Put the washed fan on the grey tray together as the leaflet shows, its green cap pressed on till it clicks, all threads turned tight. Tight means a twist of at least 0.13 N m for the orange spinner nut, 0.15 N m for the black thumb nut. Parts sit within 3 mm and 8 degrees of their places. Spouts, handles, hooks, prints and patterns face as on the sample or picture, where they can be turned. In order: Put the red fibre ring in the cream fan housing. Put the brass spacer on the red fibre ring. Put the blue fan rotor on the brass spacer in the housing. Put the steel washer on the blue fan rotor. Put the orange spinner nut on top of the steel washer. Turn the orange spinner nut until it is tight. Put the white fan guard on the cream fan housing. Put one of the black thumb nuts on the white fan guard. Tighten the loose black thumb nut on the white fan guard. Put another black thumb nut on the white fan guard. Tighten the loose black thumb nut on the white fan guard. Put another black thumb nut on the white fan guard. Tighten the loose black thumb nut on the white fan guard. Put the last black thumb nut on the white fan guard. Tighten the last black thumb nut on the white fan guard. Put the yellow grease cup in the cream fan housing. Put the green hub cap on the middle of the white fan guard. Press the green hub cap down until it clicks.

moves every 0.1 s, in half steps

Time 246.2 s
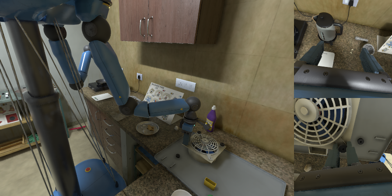C522 R557627404500600500450500413022e477576409 L407560583553571547567500426094e367578503

R500498500500574500500
R500498500500596500500
R500500500500604500500
R500500500500608500500
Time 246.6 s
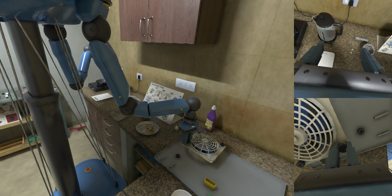C522 R557627404500600500407500463022e477576409 L407560583553571547567500426094e367578503

R500500500500610500500
R500500500500608500500
R500500500500608500500
R500500500500610500500
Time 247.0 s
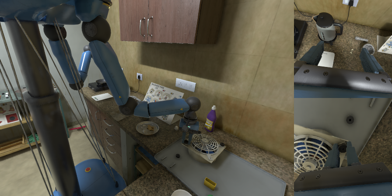C522 R557627404500600500410500543022e477576409 L407560583553571547567500426094e367578503

R500500500500610500500
R500500500500608500500
R500500500500608500500
R500500500498610499500
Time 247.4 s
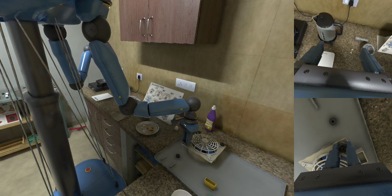C522 R556627404500600500470500595022e477576409 L407560583553571547567500426094e367578503

R500500500498610499500
R500498500500608500500
R500498500500608500500
R500498500500610500500
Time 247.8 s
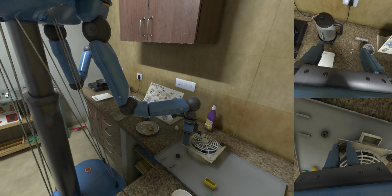C522 R556627405500600500550500586022e477576409 L407560583553571547567500426094e367578503

R501500498501610498500
R501498498501610498500
R501498498500610500500
R500500500500608500500
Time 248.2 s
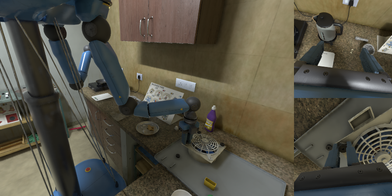C522 R557627405500600500598500521022e477576409 L407560584553571547567500426094e367578503

R500500500498608499500
R500500500500610500500
R500500500500610500500
R500500500500610500500
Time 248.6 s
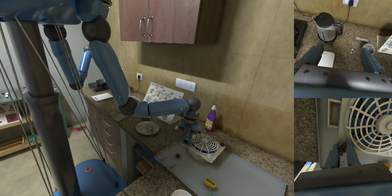C522 R557627405500600500582500442022e477576409 L407560583553571547567500426094e367578503

R500500500500608500500
R498500499500602500500
R498500499500588500500
R500500500500552500500
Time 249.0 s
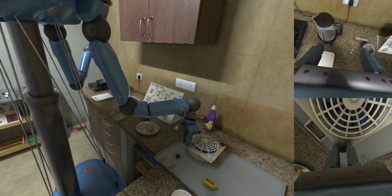C522 R557627405500600500520500402022e477576409 L408560583553571547567500426094e367578503

R500500500500518500500
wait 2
R500500500500500500510
R500500500500500500504
R500496500
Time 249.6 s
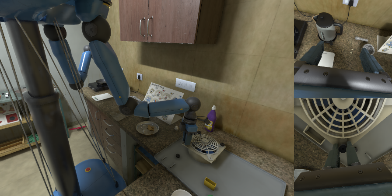C522 R557627405500600500512500401022e477576409 L407560583553571547567500426094e367578503

R500482500
R500470500500492500500
R500478500500462500500
R498492499500428500500
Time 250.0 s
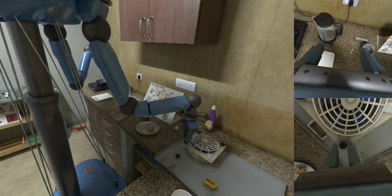C522 R557623405500600500531500405026e478576409 L407560583553571547567500426094e367578503

R500498500500404500500
R500500500500394500500
R500500500500392500500
R500500500500392500500
